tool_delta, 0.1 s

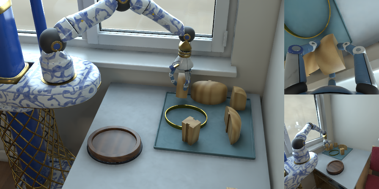R 164 1000 1513, -7 99 -7, -33 5 94, 57, tips 0 -42 146, 21 12 145, -37 24 146. Base. Camera 1112, -1 57 82, 100 2 0

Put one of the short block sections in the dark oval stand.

R500500497500500500485t500520495i483490491m523482492
